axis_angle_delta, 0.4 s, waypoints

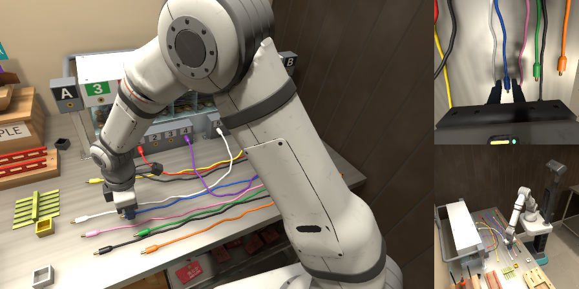R 424 341 24, 0 0 -100, -99 -12 0, 21. Base. Camera -1 259 615, 71 -25 -65, -28 -96 7

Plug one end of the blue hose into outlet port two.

position: 0.0 0.0 -1.2; rotation: -0.12 -0.64 -0.76 0.8; gripper: 0.0
base: 0.0 0.0 0.0
